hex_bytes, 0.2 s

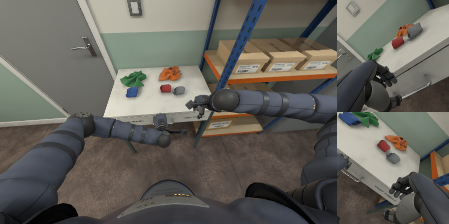R 144 444 342, 0 100 0, -14 0 99, 35, tips 15 22 124, 21 72 125, 4 71 125, -13 72 122, -27 74 109. L -34 598 384, -6 91 40, 15 41 -90, 26, tips 15 -26 124, 21 -67 126, 4 -68 125, -13 -69 122, -28 -71 109. Base. Head -5 52. Camera 1406, 0 79 62, 100 0 0

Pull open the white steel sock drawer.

800800800800800800A3180080080080080080080080080080080080080080080088982892D8D283B889B8F800800800800800800800800800800800800800800800800800800800800
